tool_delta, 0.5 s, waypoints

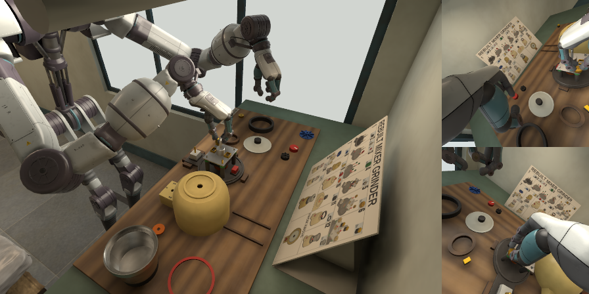R -16 501 696, 0 100 -1, 90 -1 -43, 5, tips 21 45 154, 33 70 155, 9 71 156. L 159 434 845, 0 100 1, -50 -1 86, 13, tips 24 -35 133, 26 -82 136, 9 -55 92. Base. Camera 629, -1 62 78, 100 2 0

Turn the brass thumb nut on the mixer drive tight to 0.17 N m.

R499501497501501407499t500499500i500500500m500500499 L500500499500500500501t500500500i500499500m500500500 B500500500
